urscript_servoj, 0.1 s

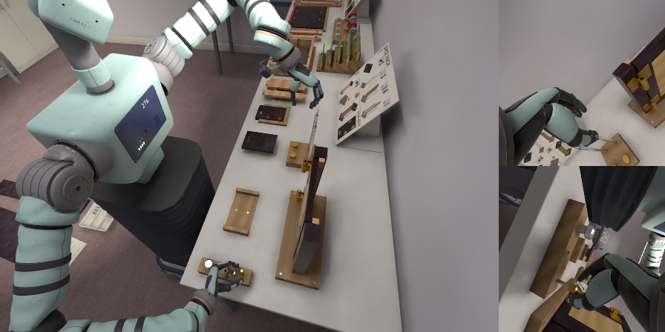R joints 4 59 -20 101 140 -62 -139, 399 -251 70, 72 49 -50, -56 83 0, 17, tips 12 19 105, 13 60 105, 5 37 62. L joints 114 70 -93 112 -121 80 -133, 498 169 362, 0 0 -100, -100 0 0, 36, tips 13 -15 105, 18 -63 105, 4 -64 105. Torso joints 329. Base. Camera 516 -396 795, -20 58 -79, 96 26 -6
servoj([0.0754, 1.0338, -0.3552, 1.7656, 2.4520, -1.0820, -2.4256]) # right
rq_move(203) # right
set_thumb([0.012, 0.019, 0.105]) # right
set_index([0.013, 0.060, 0.105]) # right
set_middle([0.005, 0.037, 0.062]) # right
servoj([1.9910, 1.2229, -1.6163, 1.9515, -2.1158, 1.3929, -2.3166]) # left
rq_move(141) # left
set_thumb([0.013, -0.015, 0.105]) # left
set_index([0.018, -0.063, 0.105]) # left
set_middle([0.004, -0.064, 0.105]) # left
set_torso([0.329])
set_base([0.000, 0.000, 0.0000])

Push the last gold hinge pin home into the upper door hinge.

servoj([0.0939, 1.0174, -0.3696, 1.7482, 2.4381, -1.0800, -2.4225]) # right
rq_move(202) # right
set_index([0.013, 0.060, 0.106]) # right
servoj([1.9913, 1.2235, -1.6162, 1.9524, -2.1158, 1.3931, -2.3163]) # left
rq_move(140) # left
set_thumb([0.012, -0.014, 0.104]) # left
set_index([0.018, -0.064, 0.105]) # left
set_base([0.000, 0.000, 0.0001])
